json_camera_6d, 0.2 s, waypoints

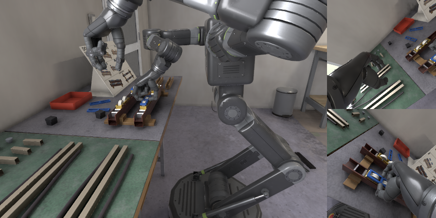R -71 -30 812, 6 93 37, -99 0 16, 10, tips 18 29 107, 18 64 108, 6 44 65, -10 42 57, -22 42 52. L -142 -116 525, 3 92 39, 95 10 -31, 33, tips 15 -23 124, 24 -71 125, 6 -71 125, -10 -40 66, -22 -39 60. Base. Camera 1196, -3 -92 -38
{"right": {"position": [-0.071, -0.030, 0.812], "rotation": [-0.148, 0.376, -0.915, -0.987, -0.005, 0.158], "gripper": 0.010, "thumb": [0.018, 0.029, 0.107], "index": [0.018, 0.064, 0.108], "middle": [0.006, 0.044, 0.065], "ring": [-0.010, 0.042, 0.057], "little": [-0.022, 0.042, 0.052]}, "left": {"position": [-0.142, -0.116, 0.525], "rotation": [0.325, -0.380, 0.866, 0.945, 0.102, -0.309], "gripper": 0.033, "thumb": [0.015, -0.023, 0.124], "index": [0.024, -0.071, 0.125], "middle": [0.006, -0.071, 0.125], "ring": [-0.010, -0.040, 0.066], "little": [-0.022, -0.039, 0.060]}, "base": [0.000, 0.000, 0.000]}

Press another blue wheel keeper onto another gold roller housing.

{"right": {"position": [-0.070, -0.025, 0.815], "rotation": [-0.149, 0.376, -0.914, -0.987, -0.006, 0.159], "gripper": 0.000, "thumb": [0.017, 0.031, 0.105], "index": [0.019, 0.060, 0.106], "middle": [0.006, 0.044, 0.064], "ring": [-0.010, 0.041, 0.058], "little": [-0.021, 0.042, 0.052]}, "left": {"position": [-0.142, -0.116, 0.525], "rotation": [0.325, -0.381, 0.866, 0.945, 0.101, -0.310], "gripper": 0.034, "thumb": [0.015, -0.022, 0.124], "index": [0.024, -0.071, 0.125], "middle": [0.006, -0.072, 0.125], "ring": [-0.010, -0.040, 0.066], "little": [-0.021, -0.039, 0.060]}, "base": [0.000, 0.000, 0.000]}
